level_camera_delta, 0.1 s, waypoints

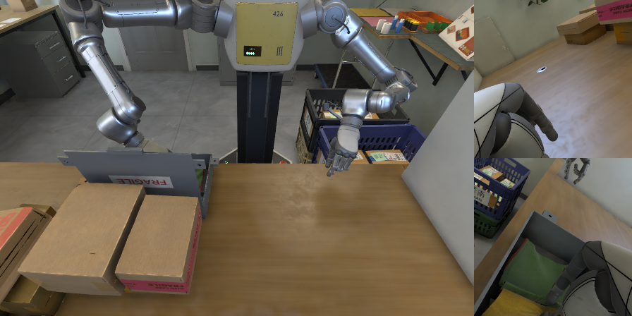R -254 622 578, 0 100 0, 97 0 -22, 5, tips 16 35 134, 17 65 135, 7 48 77, -11 44 71. L 302 589 562, -23 96 -12, 15 16 98, 16, tips 15 -28 134, 16 -73 136, 7 -47 80, -11 -43 72. Base. Camera 682, -1 69 72, 100 1 0

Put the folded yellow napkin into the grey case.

R504497500500501500508t499494500i499506500m500500501r500500499 L499500500500500500501t500500500i500500500m500501499r500500499 B500500500
